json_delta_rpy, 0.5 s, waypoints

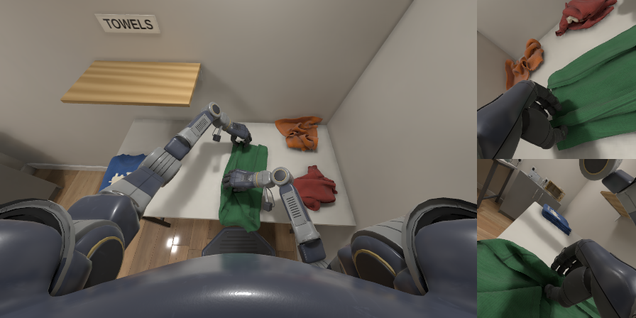R 336 32 34, 6 40 -91, 15 90 41, 26, tips 15 26 124, 21 68 125, 4 67 126, -13 68 121, -28 70 109. L 567 -15 30, 0 -7 -100, 3 100 -7, 26, tips 15 -26 124, 21 -67 125, 4 -67 125, -13 -68 121, -28 -69 110. Base. Head 0 60. Camera 100 0 695, 50 0 -87, 0 -100 0

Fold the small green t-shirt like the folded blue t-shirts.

{"right": {"position": {"x": -8.5, "y": -53.7, "z": 13.5}, "rotation": {"roll": 0.2, "pitch": 0.0, "yaw": -1.5}, "thumb": {"thumb_x": -0.2, "thumb_y": -0.2, "thumb_z": 0.3}, "index": {"index_x": 0.1, "index_y": 0.4, "index_z": 0.0}, "middle": {"middle_x": 0.0, "middle_y": 0.6, "middle_z": 0.2}, "ring": {"ring_x": 0.3, "ring_y": -0.5, "ring_z": 0.3}, "little": {"little_x": 0.2, "little_y": -0.1, "little_z": -0.1}}, "left": {"position": {"x": -9.2, "y": -48.7, "z": 12.4}, "rotation": {"roll": -0.4, "pitch": 0.0, "yaw": 1.0}, "thumb": {"thumb_x": -0.1, "thumb_y": 0.1, "thumb_z": -0.2}, "index": {"index_x": 0.0, "index_y": -0.6, "index_z": 0.2}, "middle": {"middle_x": 0.0, "middle_y": 0.2, "middle_z": 0.0}, "ring": {"ring_x": 0.0, "ring_y": -0.1, "ring_z": 0.0}, "little": {"little_x": -0.6, "little_y": 0.3, "little_z": -0.3}}, "base": {"forward": 0.1, "left": 0.1, "turn_left": 0.0}, "head": {"pan": -0.1, "tilt": -0.1}}
